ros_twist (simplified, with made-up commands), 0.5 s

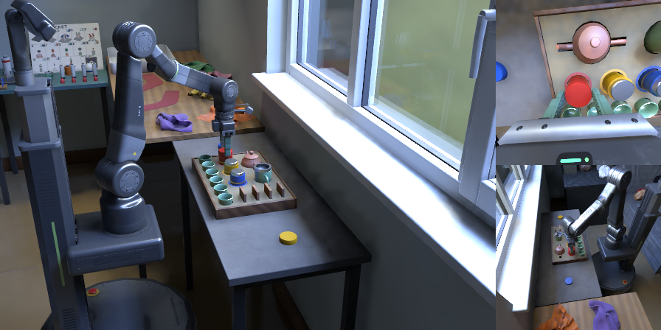R 445 127 826, 0 0 -100, -2 -100 0, 53. Base. Camera 4 -1598 1584, 26 87 -42, 96 -29 0

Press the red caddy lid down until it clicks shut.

twist: {linear: {x: 0.001, y: 0.001, z: 0.023}, angular: {x: 0.00, y: 0.00, z: 0.00}}
gripper: {position: 0.061}
cmd_vel: {linear: {x: 0.000, y: 0.000}, angular: {z: 0.000}}
